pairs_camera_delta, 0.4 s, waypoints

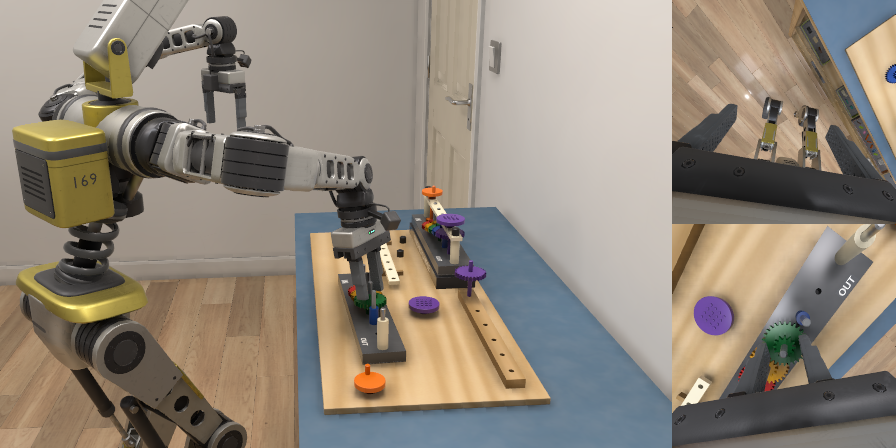R 61 115 1269, 16 96 22, -60 28 -75, 37. L -262 -245 1684, 1 94 33, 70 22 -67, 110. Base. Camera 610, -1 -94 -33

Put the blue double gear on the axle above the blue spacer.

R: position x=-3 y=-59 z=+16 rotation rx=+0.0 ry=-0.2 rz=-0.1 | L: position x=+0 y=+0 z=+0 | base forward=+0 left=+0 turn_left=+0.0
